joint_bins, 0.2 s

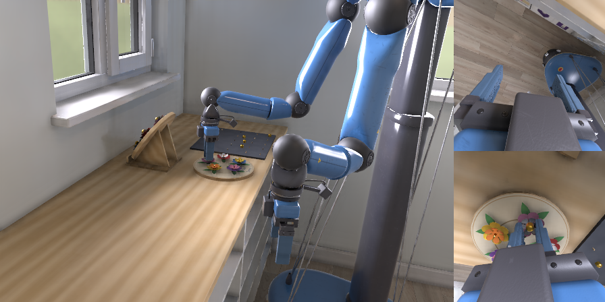R joints -6 13 86 0 -100 -8, 516 -172 45, 0 0 -100, 24 -97 0, 24. L joints 47 3 107 0 -111 -47, 329 487 92, 0 0 -100, 0 -100 0, 94. Torso joints 713. Base. Camera 478 1282 603, -2 -94 -35, -100 0 6

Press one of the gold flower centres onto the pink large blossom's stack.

128 128 128 128 128 128 78 128 128 128 128 128 128 255 128 128 128 128
